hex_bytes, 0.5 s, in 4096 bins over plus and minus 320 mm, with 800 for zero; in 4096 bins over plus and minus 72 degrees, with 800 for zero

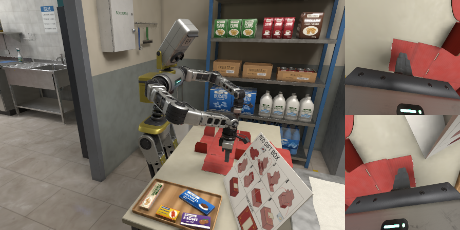R 278 626 972, 1 100 0, -35 0 -94, 0. L 454 626 1445, 0 100 -1, -36 -1 -93, 0. Base. Camera 700, 0 36 93, 100 0 0

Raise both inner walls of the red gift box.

6F892C8B6800800800FFF6F66D78B1800800800FFF800800800
